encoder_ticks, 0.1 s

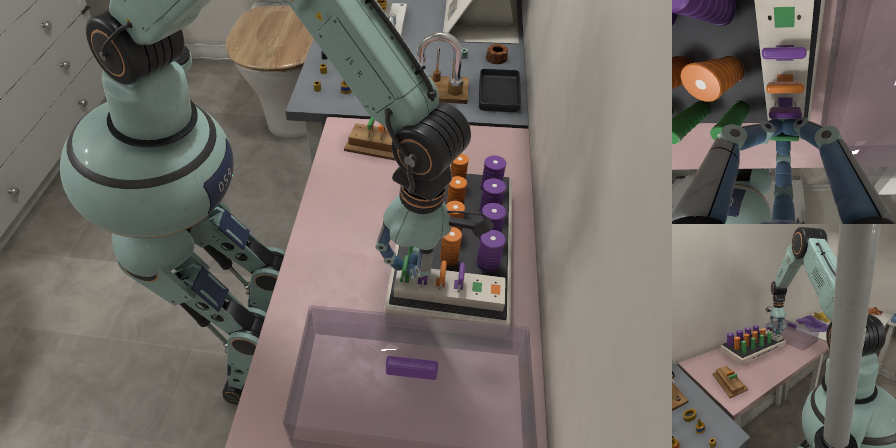R joints 27 38 88 3 51 94, 464 -248 103, -8 2 -100, -54 -84 3, 4, tips 0 -9 145, 6 2 145, -13 7 147. Torso joints 278. Base. Camera 499 -810 814, -17 65 -74, 98 18 -7
2352,2479,3054,2082,2632,3116,4,0,-9,145,6,2,145,-13,7,147,278,0,0,2048

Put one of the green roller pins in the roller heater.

2352,2480,3052,2082,2634,3116,23,0,-21,147,18,10,147,-18,10,147,278,0,0,2048
